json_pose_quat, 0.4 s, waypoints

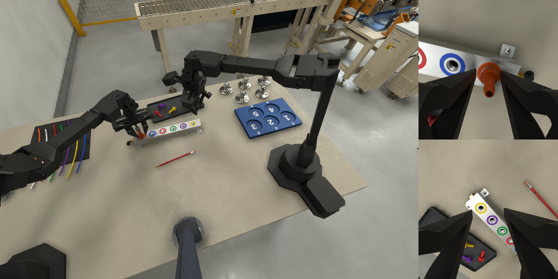R 377 -181 154, 0 0 -100, -74 67 0, 38. L 437 58 47, 0 -1 -100, -8 100 -1, 28. Camera -94 -29 657, 52 -23 -82, -40 -92 0
{"right": {"position": [0.377, -0.181, 0.154], "rotation": [0.003, 0.406, -0.914, 0.001], "gripper": 0.038}, "left": {"position": [0.437, 0.058, 0.047], "rotation": [0.001, 0.041, -0.999, 0.004], "gripper": 0.028}}

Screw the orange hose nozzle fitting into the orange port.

{"right": {"rotation": [0.003, 0.405, -0.914, 0.001]}, "left": {"position": [0.438, 0.058, 0.046], "rotation": [0.002, 0.442, -0.897, 0.002]}}
